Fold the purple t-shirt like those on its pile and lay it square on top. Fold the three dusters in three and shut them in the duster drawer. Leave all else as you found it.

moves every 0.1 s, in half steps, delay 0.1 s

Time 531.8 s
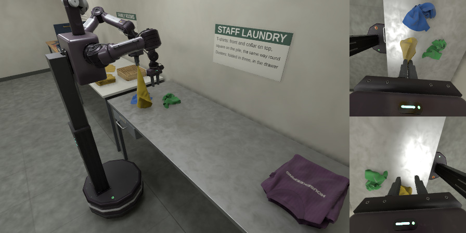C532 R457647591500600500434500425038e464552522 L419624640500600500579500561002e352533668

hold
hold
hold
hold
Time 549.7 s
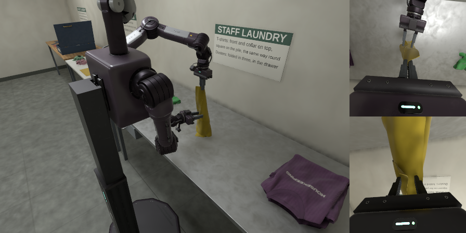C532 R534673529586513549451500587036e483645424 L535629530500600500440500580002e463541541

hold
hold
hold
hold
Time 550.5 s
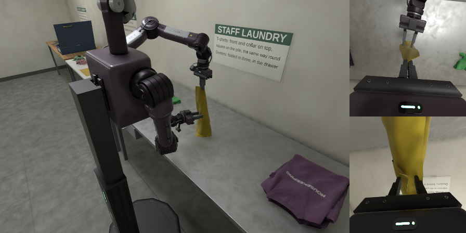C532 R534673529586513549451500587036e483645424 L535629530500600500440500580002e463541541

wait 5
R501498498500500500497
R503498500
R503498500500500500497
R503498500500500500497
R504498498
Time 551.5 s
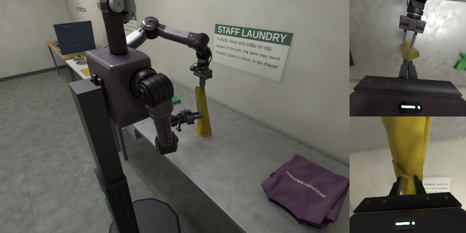C532 R535673529586514549451500587029e483645424 L535629530500600500440500580002e463541541

R504498498500500500497
hold
R503498500500500500497
R504498498
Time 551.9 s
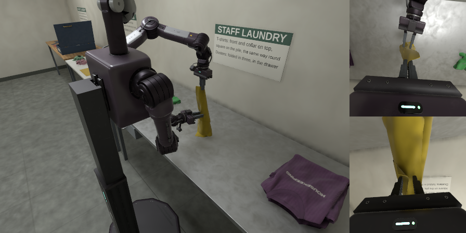C532 R536673529586514549451500587026e483645424 L535629530500600500440500580002e463541541

R504498498500500500497
hold
R498500499500500500497
hold
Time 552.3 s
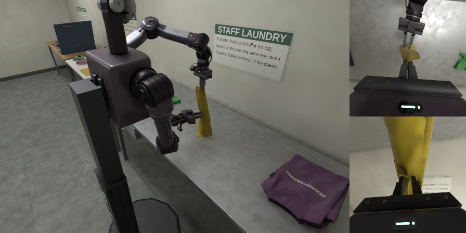C532 R537673529586514549451500587020e484645424 L535629530500600500440500580002e463541541

R498498499500500500497
hold
R500498497501500498497
hold
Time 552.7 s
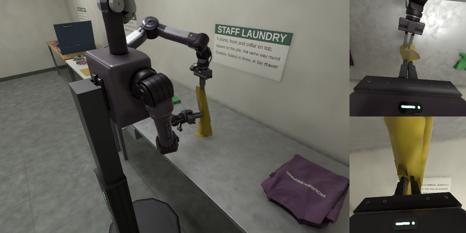C532 R537673529586514549451500587014e484645424 L535629530500600500440500580002e463541541

R497498497500500500497
hold
R498498499502500501497
hold
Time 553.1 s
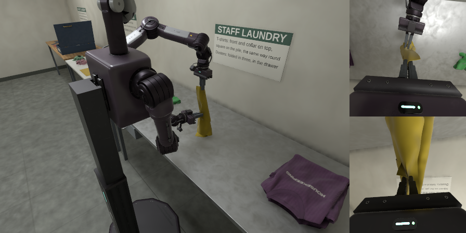C532 R537673529586514549451500587003e484645424 L535629530500600500440500580002e463541541

hold
hold
hold
R500498497498500499506
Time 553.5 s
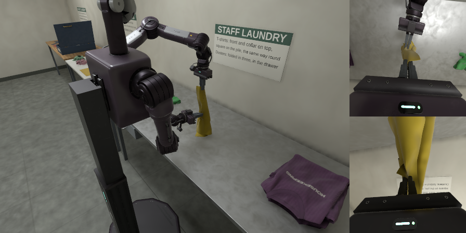C532 R537673529586514549451499587003e484645424 L535629530500600500440500580002e463541541

hold
hold
hold
hold
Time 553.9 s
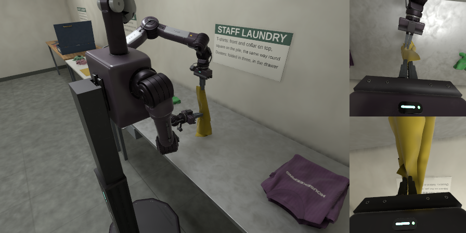C532 R537673529586514549451500587003e484645424 L535629530500600500440500580002e463541541

hold
hold
hold
hold
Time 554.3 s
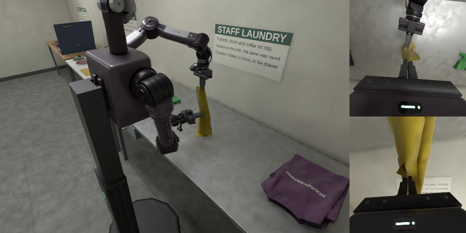C532 R537673529586514549451500587003e484645424 L535629530500600500440500580002e463541541

hold
hold
hold
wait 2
R497498497502500501515
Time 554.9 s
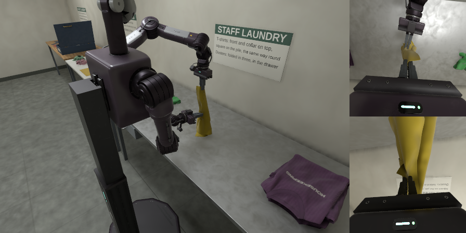C532 R537673529586514549451500587003e484645424 L535629530500600500440500580002e463541541

hold
R500500497
hold
hold
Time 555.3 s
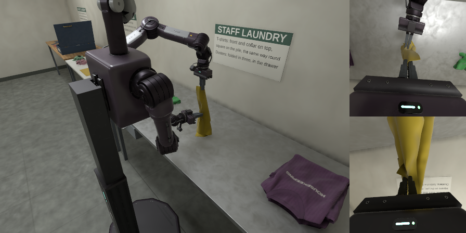C532 R537673529586514549451499587003e484645424 L535629530500600500440500580002e463541541

hold
hold
hold
R497498497
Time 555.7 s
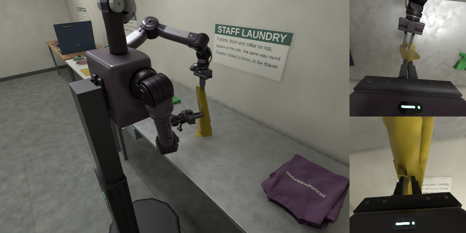C532 R537673529586514549451500587018e484645424 L535629530500600500440500580002e463541541

R495498496
R494498495
R492498493
R492498493
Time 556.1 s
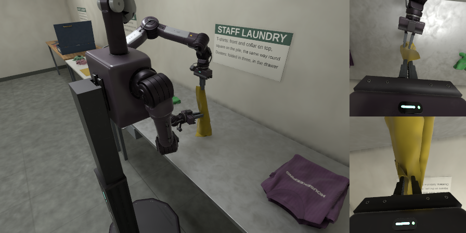C532 R536673529586514549451500587018e483645424 L535629530500600500440500580002e463541541

R494498495
R497498495
hold
hold
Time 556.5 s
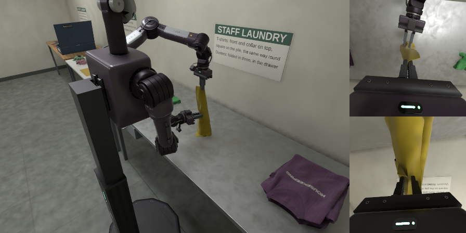C532 R535673528586514549451500587018e483646423 L535629530500600500440500580002e463541541

hold
R494498495500500500517
R488498492
R485498490
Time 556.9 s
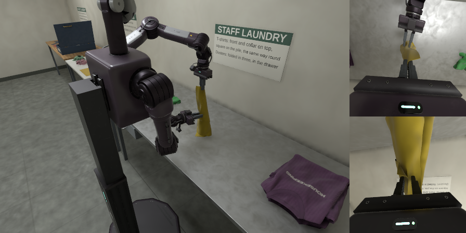C532 R535673528586514549451500587018e483646423 L535629530500600500440500580002e463541541

R486498488
R488498490
R489498491498500499500
R492502493489498491500
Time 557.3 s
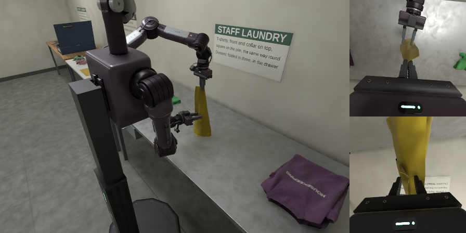C532 R532673526586514549451500587035e482646421 L535629530500600500440500580002e463541541

R494506495479494485500
R495506496474492481500
R495504496474492481500
R494504495474492481500
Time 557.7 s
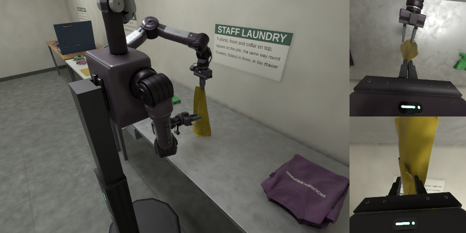C532 R531674525586512550448516584035e483646420 L535629530500600500440500580002e463541541

R495506493474492481500e520498499
R494506495474492481500
R495506496474492481500
R495504496476492482500
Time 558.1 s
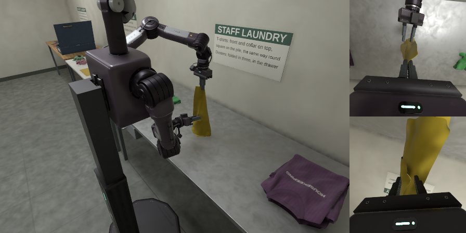C532 R530676524584511553447540575035e486646419 L535629530500600500440500580002e463541541

R495504496477494483500
R495502496485496490500
hold
hold
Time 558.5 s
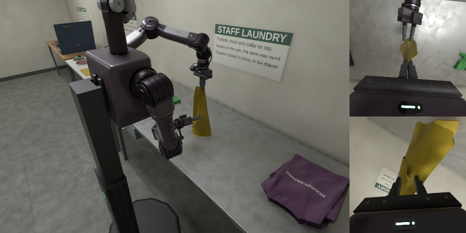C532 R529677524583510556450557565035e488646418 L535629530500600500440500580002e463541541

R498500499
hold
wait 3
R501502496500500500497
R502506494500500500497
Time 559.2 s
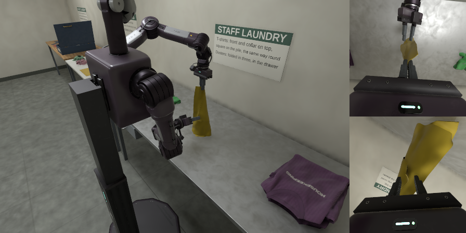C532 R529677524583510556449557565035e488646418 L535629530500600500440500580002e463541541

R504508493
R504508493
R504506493500500500497
R504506493
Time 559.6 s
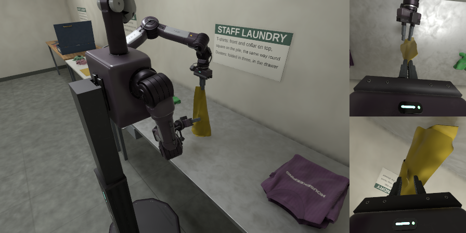C532 R530679523583510556449557565029e488646417 L535629530500600500440500580002e463541541

R505504497500500500497
R507502501
R507498504500500500497
R505498504
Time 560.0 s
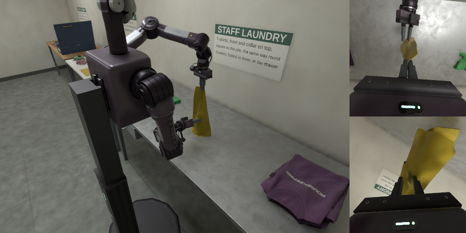C532 R532680522583510556449557565023e488646417 L535629530500600500440500580002e463541541

R505498504
R506500502
R504498501
R500498500
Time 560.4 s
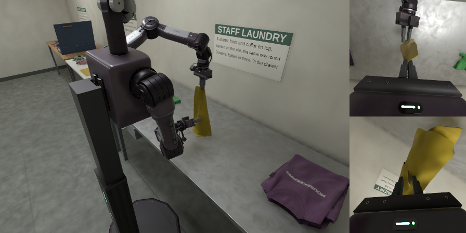C532 R533680523582511556449557564023e489646418 L535629530500600500440500580002e463541541

R498498499501500498497
R498498499501500498497
hold
hold
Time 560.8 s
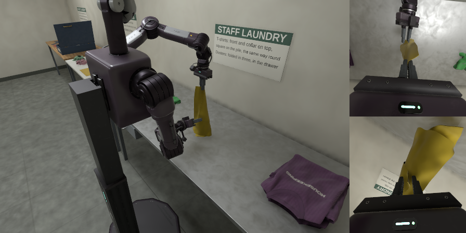C532 R533680524583510556450557565020e489646418 L535629530500600500440500580002e463541541

hold
hold
R497500500500500500497
hold
R497500500500500500497
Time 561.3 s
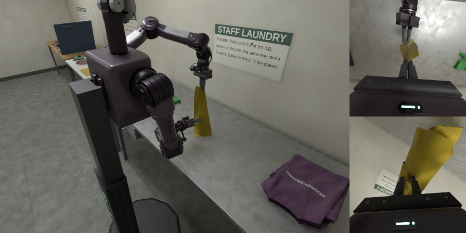C532 R533680524583510556450557565017e489646418 L535629530500600500440500580002e463541541

R497500500
R497500500500500500497
R497500500
R497500500500500500497
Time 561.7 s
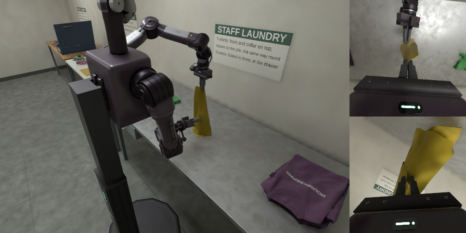C532 R533681524583510556450557565011e488646419 L535629530500600500440500580002e463541541

R497500500
R497500500500500500497
hold
hold
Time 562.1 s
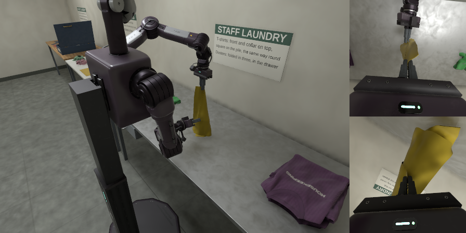C532 R532681525583510556449557565002e488646419 L535629530500600500440500580002e463541541

hold
hold
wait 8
R499490489499494510500 L493498499500510500500
R500480479497486521500 L486496501500522500500
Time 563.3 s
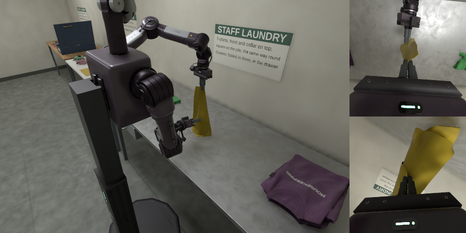C532 R532681525583510556449557565002e488646419 L535629530500600500440500580002e463541541

R498474475496484526500e555494426 L484494500501526498500
R497474473498484524500 L483494498501526498500
R497474476498484524500 L483496501502526501500
R497474476498482524500 L483496504502524501500
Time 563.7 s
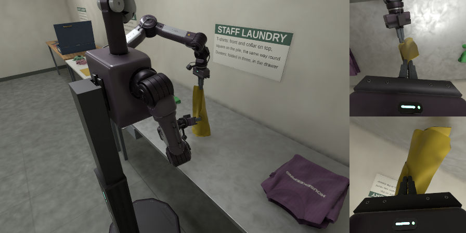C532 R532676520573525564434548557002e497645405 L533629531501600500455500589002e460539543

R497474476498482524500 L485496503500524500500
R497476476498484524500 L483498501500526500500
R495474478498484524500 L482498503500526500500
R494474476498482524500 L482496503500526500500
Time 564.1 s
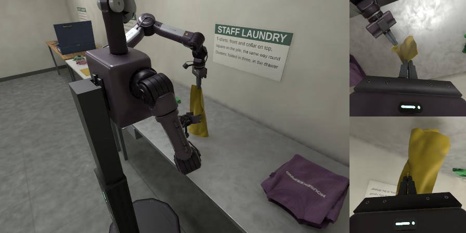C532 R532671515558539571419535547002e506640390 L530628531500600501473500596002e458537544

R494472476498482524500 L485494503500526500500
R494472476498484524500 L483496501500526500500
R494472476496484526500 L482496503500526500500e491488498
R492474475496482526500 L482496503500524500500
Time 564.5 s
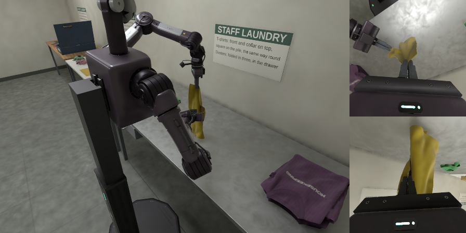C532 R531665510541549577409520536002e514632378 L526628532500600501493500600002e455535545

R492474475498482524500 L485494503500524500500
R494474476496482523500 L482496503500526500500
R496474480491480513500 L479502500500524500500
R497476485486476504500 L474508499500522500500
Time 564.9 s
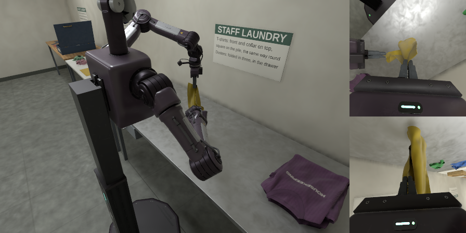C532 R530659504519558579402502522002e522621370 L523627533500600501514499599002e451532546

R498478487484474500500 L473508498500522500500
R500478487484474497500 L473508498500524500500
R499476486484474497500 L473508498500524500500
R499476486484474497500 L474508496500522500500
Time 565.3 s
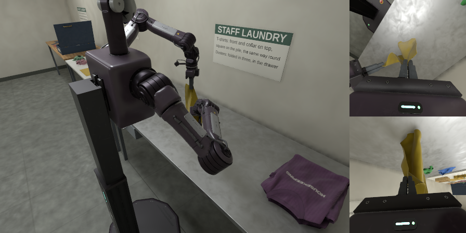C532 R530654500505567574400505503002e530616373 L518629533500600501532499595002e448532548

R500476484484474497500 L474508496500522500500e490494502
R500476484484476497500 L474510496500522500500e492494501
R500476484484476497500 L473510495500522500500
R499478486484474497500e532476536 L471508496500524500500
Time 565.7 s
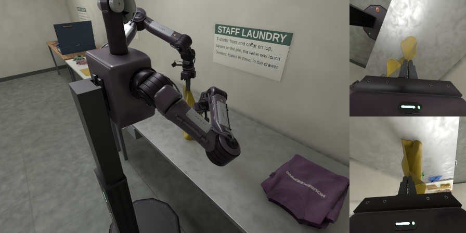C532 R531649497494575566401506484002e536612379 L513632532500600501547499588002e444530549

R499476486484474497500e535468536 L473508498500524500500
R500476484484474497500e534462534 L473508498500522500500e491508511
R500476484484474497500e534460534 L474508496500522500500e490518518
R500474484485474495500e531458535 L474510496499522502500e491514516
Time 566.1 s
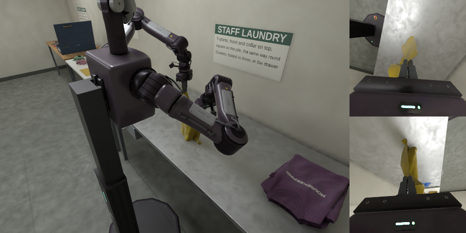C532 R531645494485581556406505467002e542606384 L508633531500600501560499580002e442530551

R502474483485476495500e527458536 L474510496500522500500
R500476482484476497500e525456535 L474508496500524500500
R500476482484474497500e525448535 L474508496500524500500
R502476483485476495500e525436529 L476508498500520500500e491508511
